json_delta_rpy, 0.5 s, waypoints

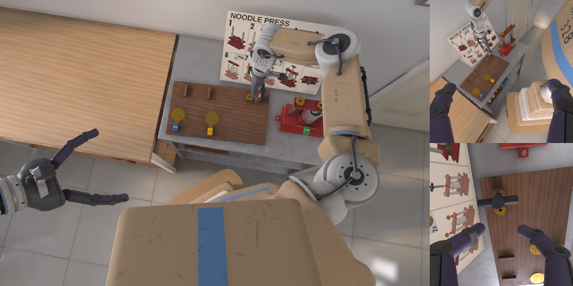R 404 -400 929, -1 0 -100, -69 72 1, 46, tips 0 -32 146, 0 31 147. L 289 97 1364, -3 -77 -64, -100 5 -1, 126, tips 0 75 146, 0 -74 147. Base. Camera 122 -62 1921, 17 -9 -98, -51 -86 0

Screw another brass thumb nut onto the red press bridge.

{"right": {"position": {"x": 7.4, "y": 3.5, "z": -40.3}, "rotation": {"roll": 0.1, "pitch": -0.6, "yaw": 14.9}, "grip": 0.37, "thumb": {"thumb_x": 0.0, "thumb_y": -0.1, "thumb_z": 0.0}, "index": {"index_x": 0.0, "index_y": 0.4, "index_z": 0.0}}, "left": {"position": {"x": 0.1, "y": 0.3, "z": 0.0}, "rotation": {"roll": -0.1, "pitch": 0.0, "yaw": 0.0}}, "base": {"forward": 0.0, "left": 0.1, "turn_left": 0.0}}
